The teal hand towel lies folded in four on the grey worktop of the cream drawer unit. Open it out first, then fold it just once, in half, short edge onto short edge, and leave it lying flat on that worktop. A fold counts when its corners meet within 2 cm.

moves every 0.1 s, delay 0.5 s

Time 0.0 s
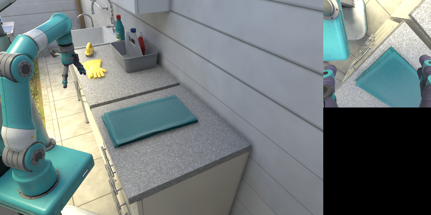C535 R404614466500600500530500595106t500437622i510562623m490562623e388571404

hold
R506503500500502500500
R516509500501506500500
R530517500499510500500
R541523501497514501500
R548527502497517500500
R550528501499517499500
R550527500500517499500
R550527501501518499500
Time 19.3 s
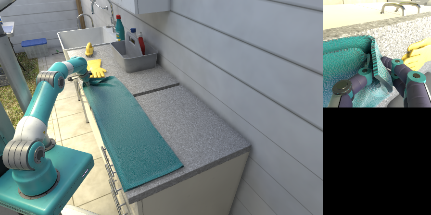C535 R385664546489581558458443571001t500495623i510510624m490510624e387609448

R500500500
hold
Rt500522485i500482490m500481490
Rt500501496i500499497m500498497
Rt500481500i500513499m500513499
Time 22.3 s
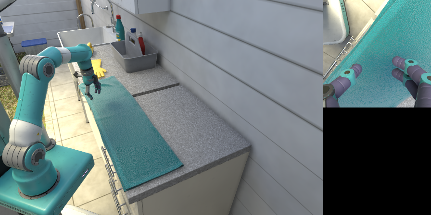C535 R414651488506600507539491592040t500472622i510527623m490527623e394582424

R508505478501514499500
hold
R500500499499501500500
hold
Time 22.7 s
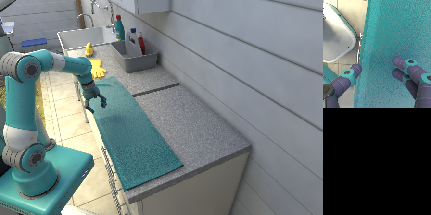C535 R423655464513599509579484559040t500472622i510527623m490527623e392573406

R500500500
hold
R501506500
R501512500
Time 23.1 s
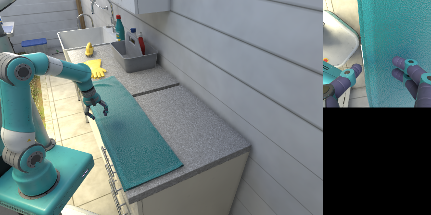C535 R426656456515598509588483545040t500472622i510527623m490527623e391570399

R501518500
R500522500
R500522500
R501519500
R505512501
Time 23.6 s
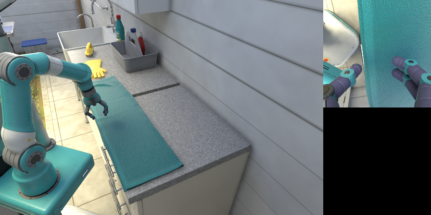C535 R426657456515599508588483545040t500472622i510527623m490527623e392571400

R509505504
R512501506500500500500
R513501506
R511500505
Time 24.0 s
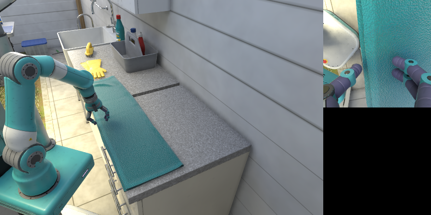C535 R427666457515599508588483545040t500472622i510527623m490527623e394572404

R508500504
hold
hold
Rt500502500i500498500m500498500
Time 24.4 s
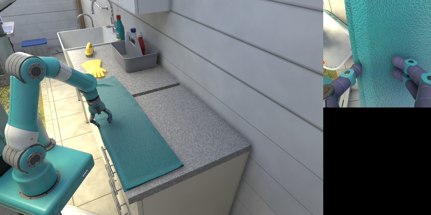C535 R430669458515599508588483545040t500472622i510527623m490527623e396574407

Rt500505500i500495500m500495500
hold
Rt500505500i500495500m500495500
Rt500505500i500495500m500495500
